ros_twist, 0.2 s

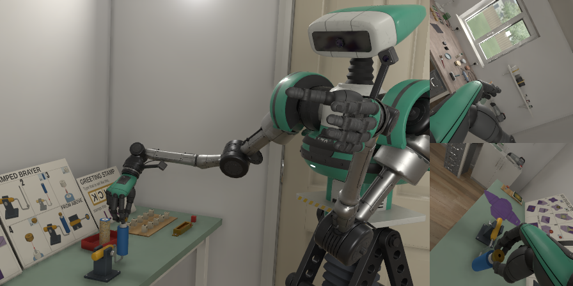R 401 -578 149, 2 0 -100, 78 62 2, 17, tips 13 30 124, 24 62 126, 6 61 125, -10 40 61, -21 40 55. L 475 419 609, 98 -9 15, -11 -98 14, 96, tips 15 12 123, 21 -106 124, 4 -106 125, -13 -107 122, -28 -104 102. Base. Camera 946 1004 658, -47 -87 -15, -88 47 5

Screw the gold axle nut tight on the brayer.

right_twist: {linear: {x: -0.002, y: 0.002, z: 0.004}, angular: {x: 0.05, y: 0.04, z: -2.00}}
right_gripper: {position: 0.002}
right_thumb: {thumb_x: 0.000, thumb_y: 0.000, thumb_z: 0.000}
right_index: {index_x: -0.001, index_y: -0.006, index_z: -0.002}
right_middle: {middle_x: 0.000, middle_y: 0.000, middle_z: 0.000}
right_ring: {ring_x: 0.000, ring_y: 0.000, ring_z: -0.007}
right_little: {little_x: -0.001, little_y: 0.000, little_z: -0.006}
left_twist: {linear: {x: 0.000, y: 0.000, z: 0.000}, angular: {x: 0.00, y: 0.00, z: 0.00}}
left_gripper: {position: 0.096}
left_thumb: {thumb_x: 0.000, thumb_y: 0.000, thumb_z: 0.000}
left_index: {index_x: 0.000, index_y: 0.000, index_z: 0.000}
left_middle: {middle_x: 0.000, middle_y: 0.000, middle_z: 0.000}
left_ring: {ring_x: 0.000, ring_y: 0.000, ring_z: 0.000}
left_little: {little_x: 0.000, little_y: 0.000, little_z: 0.000}
cmd_vel: {linear: {x: 0.000, y: 0.000}, angular: {z: 0.00}}
